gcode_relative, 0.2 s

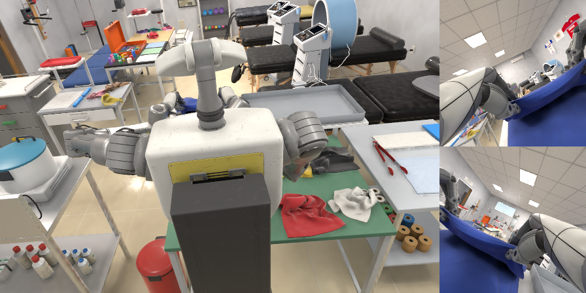R 768 -32 392, 66 28 -70, 71 8 70, 3, tips 16 37 135, 25 56 136, 10 56 136, -12 52 131. L 778 158 393, 65 -30 -70, -70 11 -70, 3, tips 16 -35 135, 25 -54 136, 4 -54 137, -11 -50 130. Base. Camera -543 -16 1028, 82 1 -57, -6 -99 -10

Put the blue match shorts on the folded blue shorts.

T1 G91 G1 X-12.8 Y0.4 Z-7.2 A0.0 B-0.8 C0.0 S0.0
T2 G91 G1 X-12.9 Y0.0 Z-7.3 A-0.1 B-1.0 C0.1 S0.0
